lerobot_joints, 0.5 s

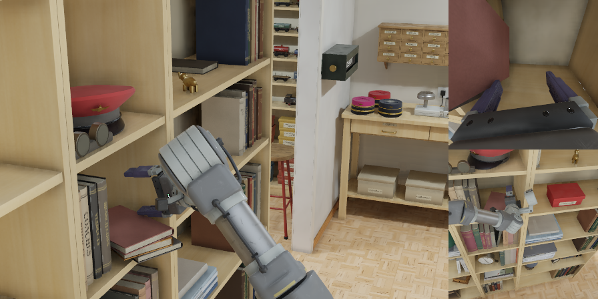R joints -38 42 -55 107 132 70 -44, 674 119 112, 78 59 -19, 5 25 97, 91. Torso joints 514. Camera -710 495 686, 87 -38 -31, -40 -92 0
{"j1.pos": -38.5, "j2.pos": 41.6, "j3.pos": -55.0, "j4.pos": 106.8, "j5.pos": 132.3, "j6.pos": 69.9, "j7.pos": -43.7, "grip.pos": 97, "t1.pos": 513.7}

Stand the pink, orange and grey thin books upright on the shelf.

{"j1.pos": -24.1, "j2.pos": 44.0, "j3.pos": -52.1, "j4.pos": 102.8, "j5.pos": 124.0, "j6.pos": 88.1, "j7.pos": -39.0, "grip.pos": 100, "t1.pos": 513.4}
